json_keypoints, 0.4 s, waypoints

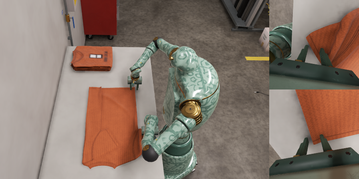R 337 -324 15, 0 0 -100, 100 -2 0, 40. L 255 145 20, -2 0 -100, 100 0 -2, 40. Base. Camera 473 1066 1563, -7 -66 -75, -100 4 5
{"right": {"points": [336.4, -323.9, 135.4, 306.6, -323.2, 15.3, 366.8, -324.4, 15.5]}, "left": {"points": [257.4, 144.9, 139.5, 284.8, 145.1, 19.0, 225.0, 145.0, 20.2]}, "base": [0.0, 0.0, 0.000]}

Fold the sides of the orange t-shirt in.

{"right": {"points": [335.8, -323.4, 131.1, 306.1, -322.8, 11.0, 366.3, -323.9, 11.2]}, "left": {"points": [257.5, 145.0, 135.3, 284.9, 145.1, 14.7, 225.1, 145.1, 16.0]}}
